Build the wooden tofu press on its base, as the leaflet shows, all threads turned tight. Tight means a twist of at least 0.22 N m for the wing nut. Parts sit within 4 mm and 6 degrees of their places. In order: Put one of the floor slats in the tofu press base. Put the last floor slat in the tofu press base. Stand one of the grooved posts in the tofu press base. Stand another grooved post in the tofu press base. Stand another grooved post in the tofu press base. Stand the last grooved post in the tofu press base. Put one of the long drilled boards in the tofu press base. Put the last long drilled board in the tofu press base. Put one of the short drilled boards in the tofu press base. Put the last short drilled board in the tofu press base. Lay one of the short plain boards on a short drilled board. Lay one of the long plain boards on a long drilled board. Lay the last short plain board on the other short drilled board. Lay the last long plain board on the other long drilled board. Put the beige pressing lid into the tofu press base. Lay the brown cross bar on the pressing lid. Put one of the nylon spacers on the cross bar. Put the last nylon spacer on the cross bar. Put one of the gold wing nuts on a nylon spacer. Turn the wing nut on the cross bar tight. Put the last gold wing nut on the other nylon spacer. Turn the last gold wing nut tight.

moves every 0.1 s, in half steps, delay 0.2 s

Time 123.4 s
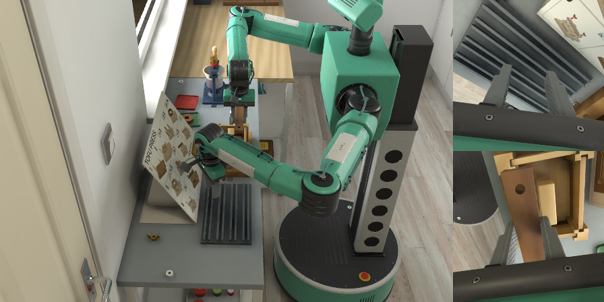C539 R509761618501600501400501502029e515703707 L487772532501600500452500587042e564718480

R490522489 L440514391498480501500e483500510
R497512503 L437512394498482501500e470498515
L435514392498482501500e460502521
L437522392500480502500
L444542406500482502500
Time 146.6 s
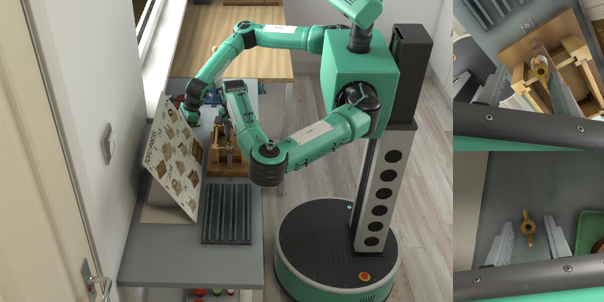C539 R453802656465593487466500594038e523730738 L511768597500600500424500565052e531715506

L518500457500464498500
L493500453500466498500
L470500462500466500500
L460500486500464500500
L459500517500462500500
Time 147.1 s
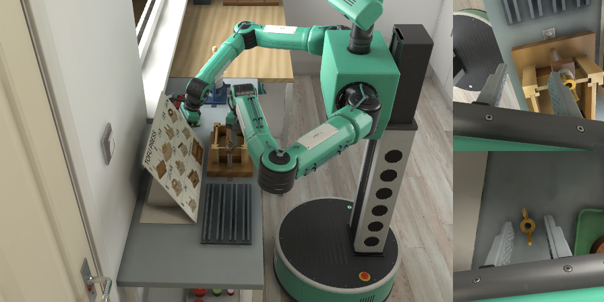C539 R453801656465593487466500594038e523730738 L514767589500600500408500539052e537715500

L469498544498464500500e458494546
L487498565498464500500e452488554
L508498568500464500500
L529498560500464500500
L541496534502464500500
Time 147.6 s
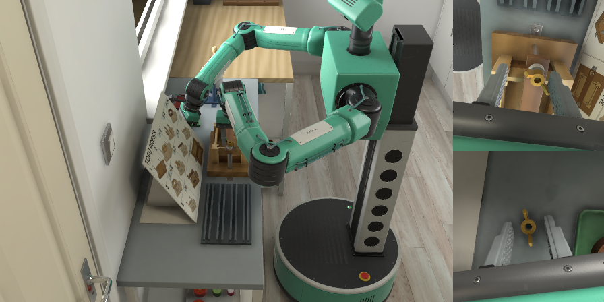C539 R453802656465593487466500594038e523730738 L507768598500600499400500505052e531714507

L549498503502466500500
L542500477500466500500
L524500459500464500500
L500498455500462500500
L478498462500464498500
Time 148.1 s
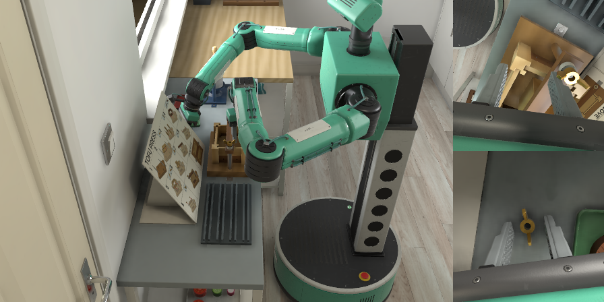C539 R453802656465593487466500594038e523730738 L516768601500600500404500471052e529714510

L458500486500464498500
L445500514500464500500
L448500537498464500500
L462500557498464500500
L488498561500464502500e460494556
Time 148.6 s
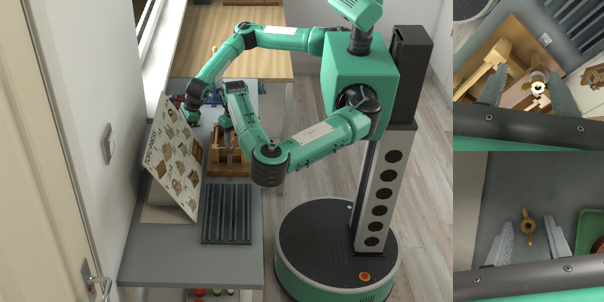C539 R453802656465593487466500594038e523730738 L507768597500600500420501440052e532715506

L514498553500464502500e472490541
L536498531502466500500
L550500506502466500500
L545498482500464500500
L534498463500464498500
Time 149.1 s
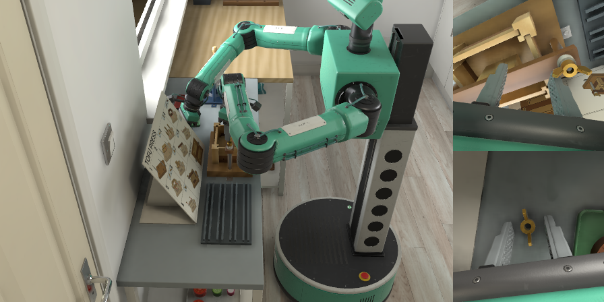C539 R453802656465593487466500594038e523730738 L508768609500600500445500417052e523713517

L506498456500464498500
L477500459500464500500
L452500476500464500500
L439500498498464500500
L455500500498472500500e491494512
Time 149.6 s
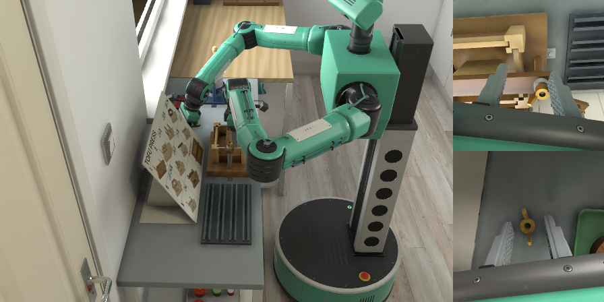C539 R453802656465593487466500594038e523730738 L508768599500600500480500402051e529714509

L493500486500486500500
L518498477
hold
hold
L501500502
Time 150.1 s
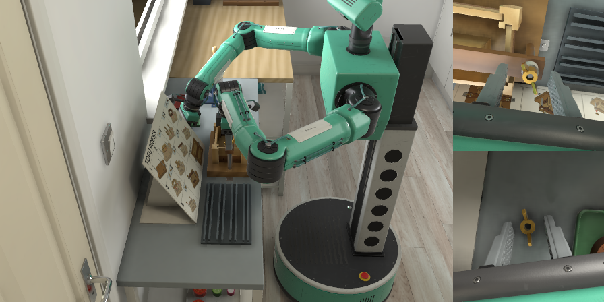C539 R453802656465593487466500594038e523730738 L504768596500600500493500400052e530713508

hold
L502498500500500500460
L502498500500500502460
L502498500500500502461
hold
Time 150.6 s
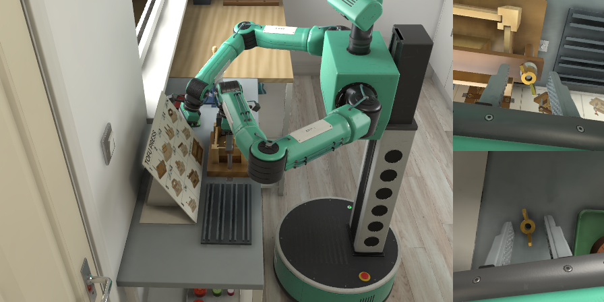C539 R453802656465593487466500594038e523730738 L504768597500600500493500400037e530713507

hold
hold
L502498500500516500493
L501498502500542500500
L501498502500566500500
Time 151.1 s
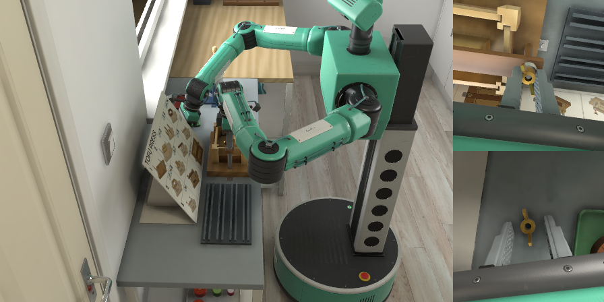C539 R453802656465593487466500594038e523730738 L504769596500600500491500400016e530713507

L501498502500582500500
L501498504500592500500e494502507
L503498505500594500500
L503498505500594500500
L503498505500594500500
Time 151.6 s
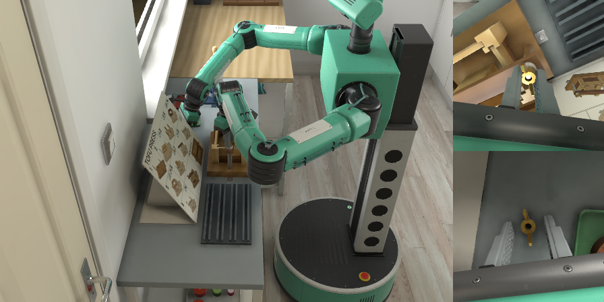C539 R453801656465593487466500594038e523729738 L504769596500600499428500430016e530714508

L505498505500594500500e497502505
L505498503500594500500
L505498503500594500500
L505498503500596500500e497502505
L505498503500582500500
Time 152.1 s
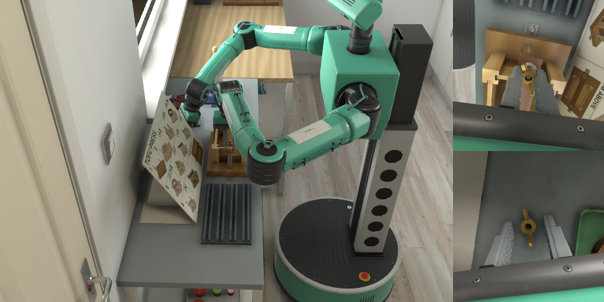C539 R453802656465593487466500594038e523730738 L504769596500600498401500511016e530715508

L505498503500560500500
L506498501500536498500
L506498501500518498500
hold
L506498501500504500500
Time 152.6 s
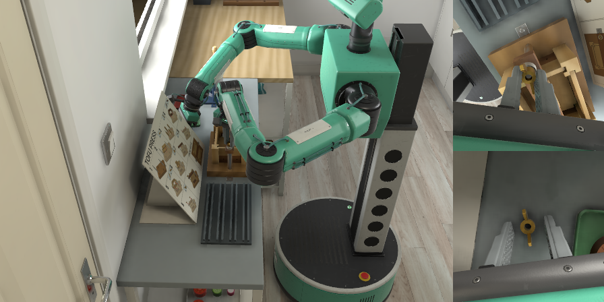C539 R453802656465593487466500594038e523729738 L504769596500600498421501562017e529715508

hold
R502498500500500500471 L506498501500502500535
hold
hold
hold
R502498500
